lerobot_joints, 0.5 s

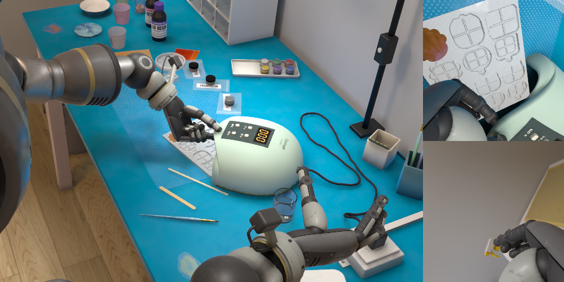R joints 2 20 -17 125 9 -23 114, 532 -78 340, 51 85 13, 85 -48 -24, 81, tips 13 -10 103, 18 89 104, 3 90 105, -11 90 102, -24 88 86. L joints 9 27 15 67 83 -61 93, 526 377 67, 76 -65 0, 0 0 100, 0, tips 12 -33 103, 15 -51 105, 5 -38 53, -9 -35 47, -18 -35 43. Torso joints 252. Camera 222 -511 824, 24 73 -64, 96 -27 6
{"right_j1.pos": 2.2, "right_j2.pos": 20.3, "right_j3.pos": -16.6, "right_j4.pos": 125.3, "right_j5.pos": 9.2, "right_j6.pos": -23.2, "right_j7.pos": 113.6, "right_grip.pos": 100, "right_thumb_x.pos": 12.5, "right_thumb_y.pos": -10.3, "right_thumb_z.pos": 103.3, "right_index_x.pos": 17.8, "right_index_y.pos": 89.0, "right_index_z.pos": 104.3, "right_middle_x.pos": 3.3, "right_middle_y.pos": 89.6, "right_middle_z.pos": 105.3, "right_ring_x.pos": -10.6, "right_ring_y.pos": 89.9, "right_ring_z.pos": 102.2, "right_little_x.pos": -23.7, "right_little_y.pos": 87.8, "right_little_z.pos": 85.8, "left_j1.pos": 8.9, "left_j2.pos": 26.6, "left_j3.pos": 15.3, "left_j4.pos": 66.7, "left_j5.pos": 82.9, "left_j6.pos": -60.7, "left_j7.pos": 92.8, "left_grip.pos": 0, "left_thumb_x.pos": 11.9, "left_thumb_y.pos": -32.5, "left_thumb_z.pos": 103.1, "left_index_x.pos": 15.4, "left_index_y.pos": -50.7, "left_index_z.pos": 104.6, "left_middle_x.pos": 5.3, "left_middle_y.pos": -37.6, "left_middle_z.pos": 52.8, "left_ring_x.pos": -8.8, "left_ring_y.pos": -35.4, "left_ring_z.pos": 46.7, "left_little_x.pos": -18.5, "left_little_y.pos": -34.9, "left_little_z.pos": 42.6, "t1.pos": 251.7}

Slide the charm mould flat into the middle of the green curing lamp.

{"right_j1.pos": 2.1, "right_j2.pos": 20.2, "right_j3.pos": -16.6, "right_j4.pos": 125.4, "right_j5.pos": 9.1, "right_j6.pos": -23.3, "right_j7.pos": 113.6, "right_grip.pos": 100, "right_thumb_x.pos": 12.5, "right_thumb_y.pos": -10.3, "right_thumb_z.pos": 103.3, "right_index_x.pos": 17.8, "right_index_y.pos": 89.0, "right_index_z.pos": 104.3, "right_middle_x.pos": 3.3, "right_middle_y.pos": 89.6, "right_middle_z.pos": 105.3, "right_ring_x.pos": -10.6, "right_ring_y.pos": 89.9, "right_ring_z.pos": 102.2, "right_little_x.pos": -23.7, "right_little_y.pos": 87.8, "right_little_z.pos": 85.8, "left_j1.pos": 9.6, "left_j2.pos": 28.2, "left_j3.pos": 15.9, "left_j4.pos": 64.1, "left_j5.pos": 84.7, "left_j6.pos": -63.4, "left_j7.pos": 89.5, "left_grip.pos": 0, "left_thumb_x.pos": 15.1, "left_thumb_y.pos": -49.5, "left_thumb_z.pos": 96.1, "left_index_x.pos": 16.5, "left_index_y.pos": -33.8, "left_index_z.pos": 97.6, "left_middle_x.pos": 5.3, "left_middle_y.pos": -37.6, "left_middle_z.pos": 52.7, "left_ring_x.pos": -9.0, "left_ring_y.pos": -35.4, "left_ring_z.pos": 46.6, "left_little_x.pos": -18.1, "left_little_y.pos": -34.9, "left_little_z.pos": 42.5, "t1.pos": 251.6}
